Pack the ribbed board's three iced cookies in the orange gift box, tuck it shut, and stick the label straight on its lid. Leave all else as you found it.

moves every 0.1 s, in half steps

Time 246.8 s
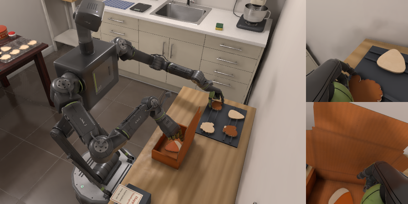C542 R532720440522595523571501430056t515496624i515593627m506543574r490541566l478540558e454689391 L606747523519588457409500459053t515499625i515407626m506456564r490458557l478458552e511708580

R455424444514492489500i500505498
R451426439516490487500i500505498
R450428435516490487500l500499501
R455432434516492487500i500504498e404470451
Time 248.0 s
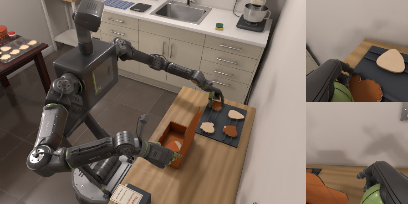C542 R521691393537572559584501446057t515496624i515593627m506543574r490540566l478539560e409679371 L606747523519588457409500459053t515499625i515407626m506456564r490458557l478458552e511708580

R505500483i500504498
R500498497i500504498
Ri500504498
Ri500504498
Ri500504498 L497494500
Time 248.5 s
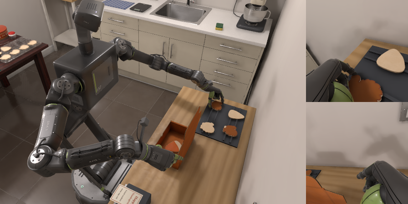C542 R522692390538571559584500446057t515496624i515593627m506543574r490540566l478539560e409679371 L606747523519588457409500459053t515499625i516407626m506456564r490458557l478458552e511708580

Ri500504498 L497480500t501494500
Ri500504498 L492462496e506484508
Ri500504498 L477448485499502498500
Ri500505498 L457444473
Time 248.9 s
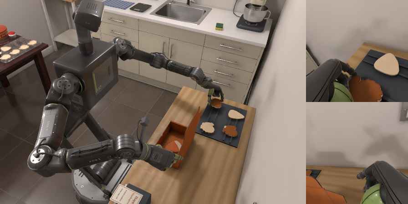C542 R522691390538571559584500446056t515496624i515593627m506543574r490540566l478539560e409679371 L603738521519588457408500460053t516500624i515407626m506456564r490458557l478458552e512705582

Ri500505498 L437450456500504500500
L423460446500506500500
R497498500i500504498 L421466443501506502500
Ri500504498 L421468443501506502500
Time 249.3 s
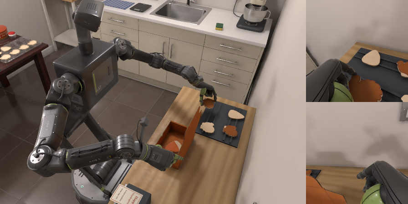C542 R522691390538571559584500446057t515496624i515593627m506543574r490540566l478539560e409679371 L589731511518588457407501463053t516500624i515407626m506456564r490458557l478458552e511706583

Ri500504498 L420466441498506501500e504506486
Ri500504498 L420468441498506501500e508506481
Ri500504498 L418468440500506500500e509510470
Ri500504498 L421472440500506500500e510514458
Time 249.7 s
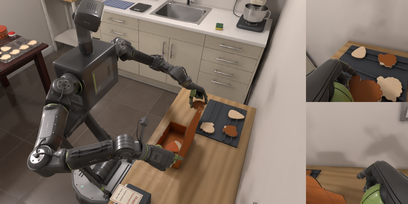C542 R522691390538571559584500446056t515496624i515593627m506543574r490540566l478539560e409679371 L571724498516588456406501466053t516500624i515407626m506456564r490458557l478458552e512708578

Ri500504498 L423478433498506501500e513516449
Ri500504498 L427482428500506503500e514516438
Ri500505498 L433488426500506500500e510516430
Ri500505498 L437496422500506500500e507518425
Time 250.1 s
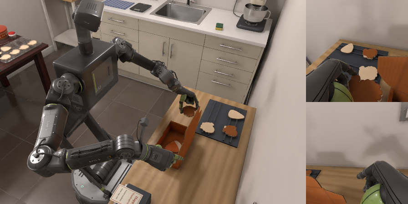C542 R522692390538571559584500446057t515496624i515593627m506543574r490540566l478539560e409679371 L553720480514588455404501471053t516500624i515407626m506456564r490458557l478458552e514712566

L439506418500506500500e505518419
Ri500504498 L445512416500506500500e500516418
Ri500504498 L452518415500506500500e495514420
Ri500504498 L455518415498506501500e490510421
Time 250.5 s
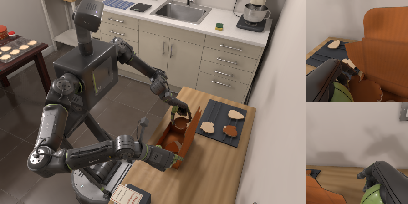C542 R522692390538571559584500446057t515496624i515593627m506543574r490540566l478539560e409680371 L542723461512588455403501475053t516500624i515407626m506456564r490458557l478458552e514715548

Ri500504498 L456518417498506501500e485508424
Ri500504498 L460516424500506500500e485506430
Ri500504498 L471512444500504500500e487504449
Ri500504498 L481508467e492502468
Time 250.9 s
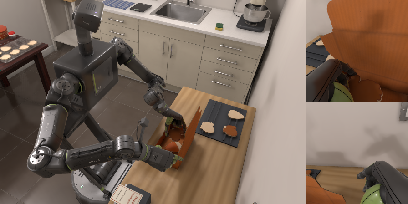C542 R522692390538571559584500446056t515496624i515593627m506543574r490540566l478539560e409679371 L534727445510589455402500478053t516500624i515407626m506456564r490458557l478458552e511717533

Ri500504498 L489502486
Ri500505498 L496498498
Ri500505498
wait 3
L501498504t499493501i500506500
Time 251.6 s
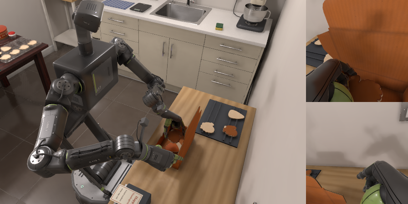C542 R522692390538571559584500446057t515496624i515593627m506543574r490540566l478539560e409680371 L533727444510588454402500478053t516500624i515407626m506456564r490458557l478458552e511717531

hold
hold
hold
L503512503
